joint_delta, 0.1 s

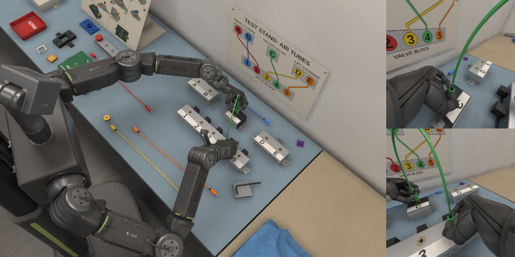R joints 46 34 -45 103 -148 64 -90, 616 -93 54, 25 65 -72, 91 -41 -4, 2, tips 15 29 90, 15 49 91, 6 38 53, -9 36 47, -19 35 43. L joints 81 14 -85 41 114 -41 18, 712 8 58, -16 -66 -73, -98 17 7, 2, tips 15 -29 90, 16 -50 91, 5 -37 55, -9 -36 48, -18 -34 44. Torso joints 601. Base. Camera 265 -649 1235, 19 48 -86, 92 -38 -1

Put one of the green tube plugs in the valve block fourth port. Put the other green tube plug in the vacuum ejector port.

R494501499498498494501498t502521487i505480485m500500500r500500500l501500500 L495500502498500501496498t501486493i502513493m500499499r500500499l500500500 B500500500
